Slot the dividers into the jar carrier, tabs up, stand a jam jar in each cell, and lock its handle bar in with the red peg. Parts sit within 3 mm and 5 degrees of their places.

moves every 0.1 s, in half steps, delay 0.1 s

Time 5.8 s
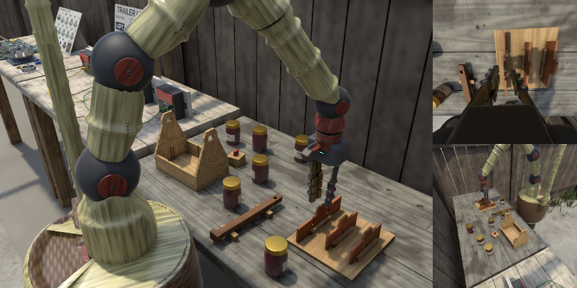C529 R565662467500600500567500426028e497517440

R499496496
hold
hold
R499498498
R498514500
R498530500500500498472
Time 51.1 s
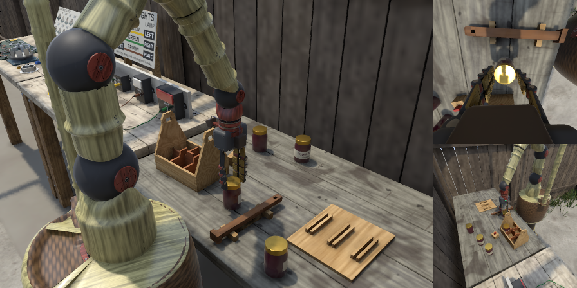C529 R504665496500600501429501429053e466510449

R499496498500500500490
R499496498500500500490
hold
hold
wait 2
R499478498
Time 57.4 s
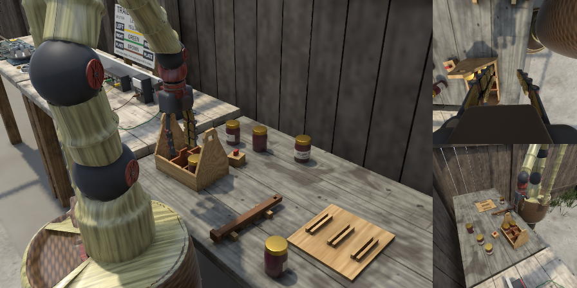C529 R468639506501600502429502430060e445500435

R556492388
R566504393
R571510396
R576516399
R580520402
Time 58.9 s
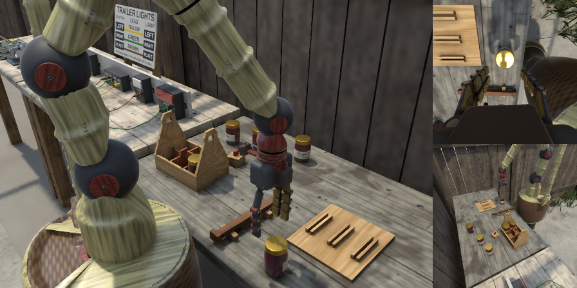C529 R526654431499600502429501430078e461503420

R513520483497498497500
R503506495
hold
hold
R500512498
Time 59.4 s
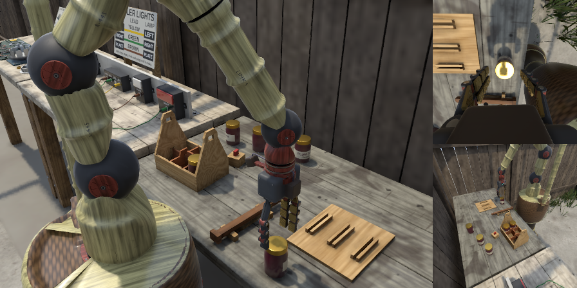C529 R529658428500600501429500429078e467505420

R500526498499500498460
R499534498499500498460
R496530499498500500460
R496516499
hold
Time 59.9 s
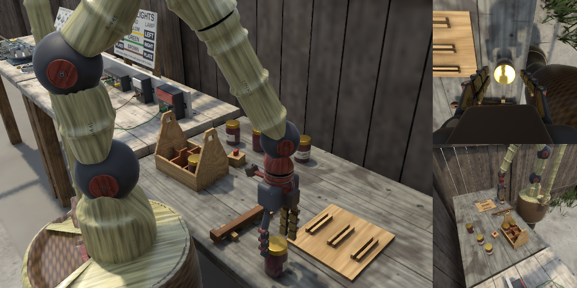C529 R529665428500600499430500429077e473508421

R499496498500500500460
R499496498500500500460
R499498498500500500460
R498498500500500500460
R498498500500500500490
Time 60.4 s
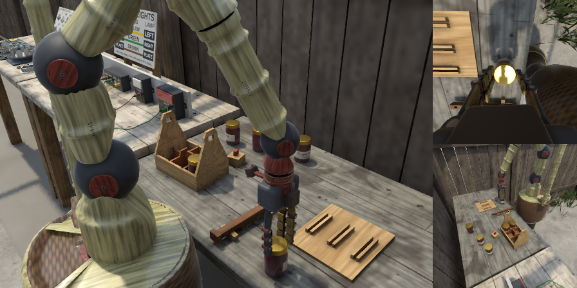C529 R529665428500600499430500429054e473508421

R498498500502500499490
R499498498502500499490
hold
hold
hold
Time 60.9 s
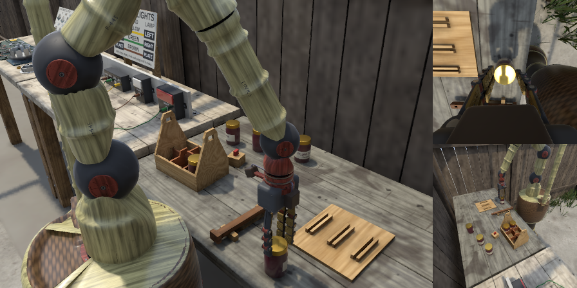C529 R529665428501600500430500429053e473508421

R498480500
R495460503
R479444526
R457442555
R439454582
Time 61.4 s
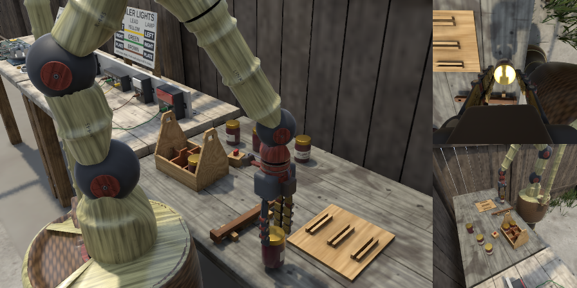C529 R526657432501600500430501429053e466505421

R429468596
R422480600501500502500
R424482601
R424480601
R422480598
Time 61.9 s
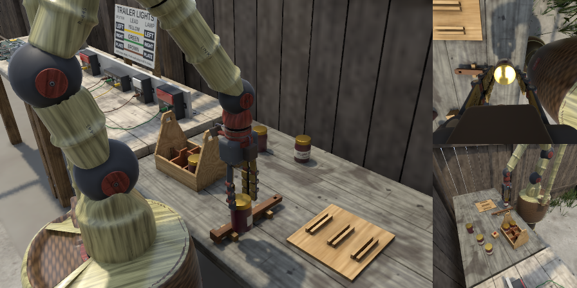C529 R507651458502600498430500429053e451501423

R422480598
R422480600
R423480603
R424480601
R424480601
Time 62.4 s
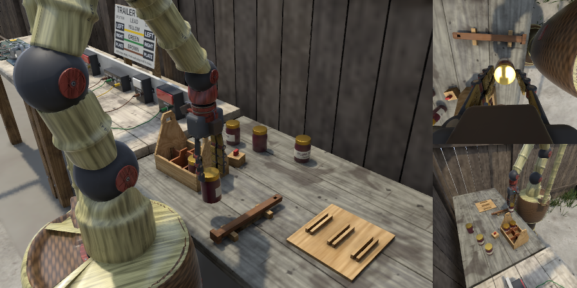C529 R485646487502600498430500429053e446500428

R424480601
R422480600
R422480600
R423480603
R427482604
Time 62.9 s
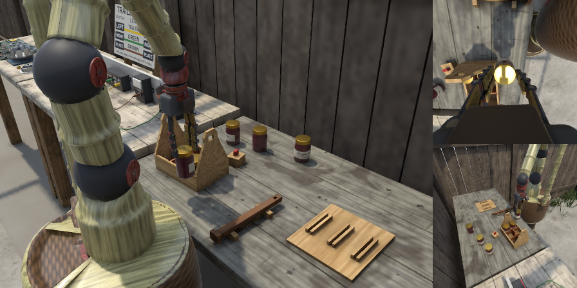C529 R466642512502600498430500429053e445501438

R432486607501502502500
R442490611
R455498615
R471504610
R488508590
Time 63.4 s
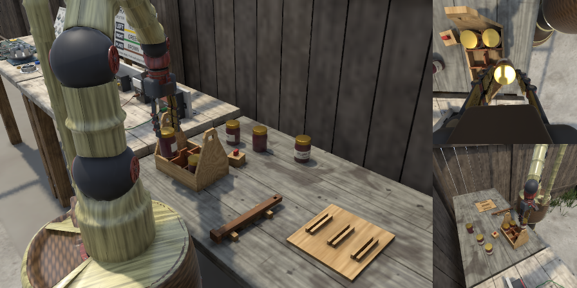C529 R451641541501600498429499430053e443506458

R501508562
R505504528
hold
hold
R499494498
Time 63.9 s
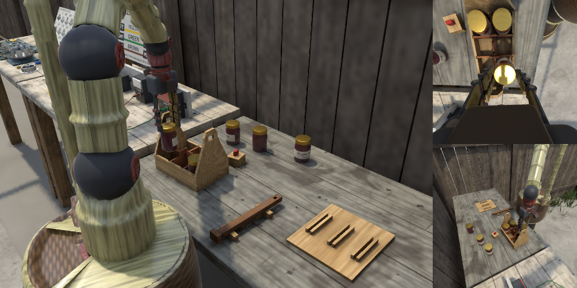C529 R451643552501600499429500430053e444511469

hold
hold
R500496500
hold
hold
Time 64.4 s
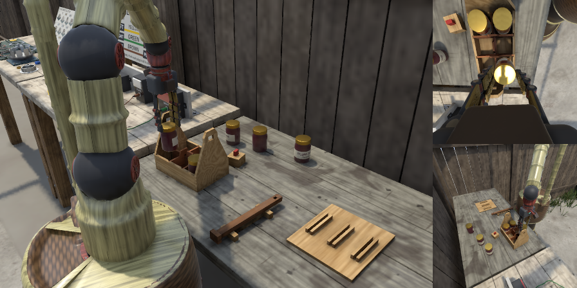C529 R451643553501600499429500430053e444511469

R499496498
hold
hold
R496514501502500500500
R493534504
R493552502
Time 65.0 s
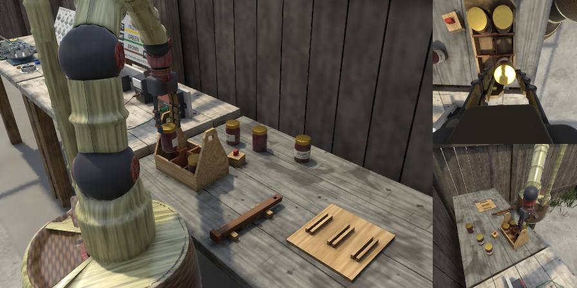C529 R451647554501600499429500430053e444513472

R498556501
R499554496
R499544496
R499530496502500500500
R499520498502500500510
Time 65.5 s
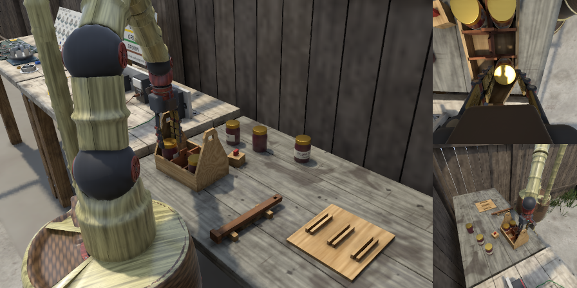C529 R451661554500600500429500430053e444519479

R499508498500500500507
hold
hold
R499498496
hold
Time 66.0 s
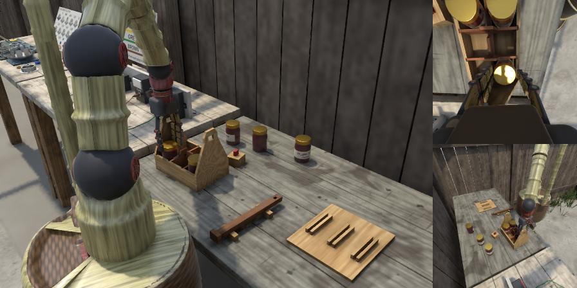C529 R451663554500600500429500430060e444520480

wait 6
R499496496
hold
R499496496
hold
hold
R499472498
R503452503500500500518
R537458526
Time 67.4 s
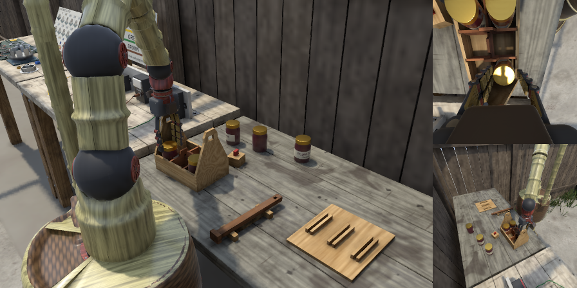C529 R451660554500600500429500430060e444518477

R572480551
R596492571
R602492579
R604490577
R603488575502500499500
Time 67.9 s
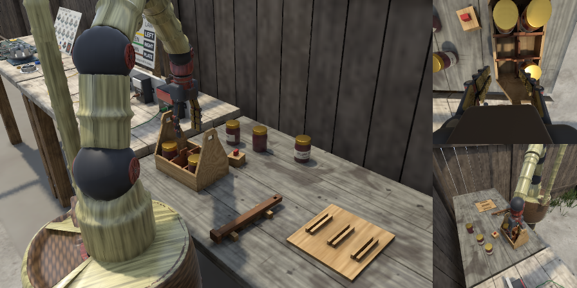C529 R472655571499600499429499430078e456526489

R601488574
R603488575
R601494574
R594500571
R570512552
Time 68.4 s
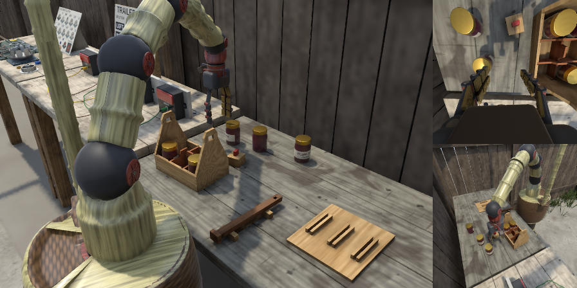C529 R500654591499600499429499430078e470543502

R544520531
R516514512
R502502500
hold
hold
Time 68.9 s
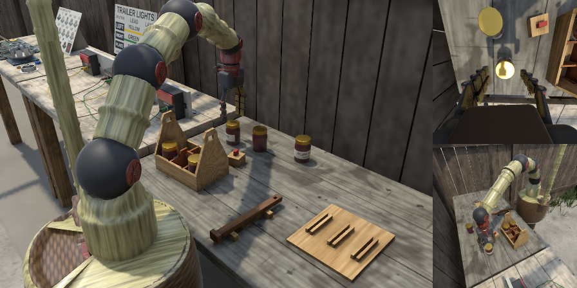C529 R508657598500600499429500430078e473549506

R499512496
R501526496502500499460
R499532496502500500460
R499524496502500500460
R499512496
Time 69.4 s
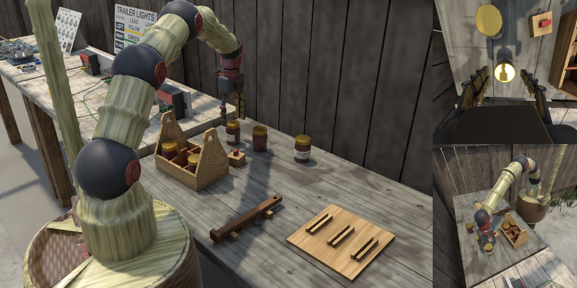C529 R508663597500600500429500430078e473551506

hold
R499494498500500500460
R499496498500500500460
R499496498500500500460
R499498498500500500490
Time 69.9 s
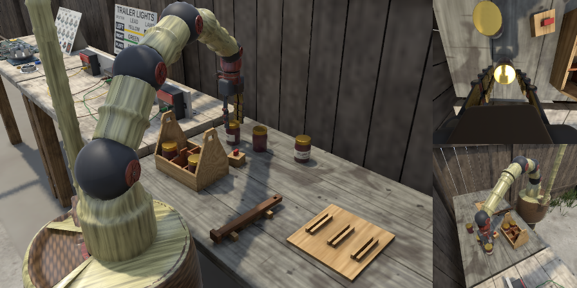C529 R508664597500600501429500430054e474552507

R499498498500500498490
R499498496500500498490
hold
R499494496
R499478498
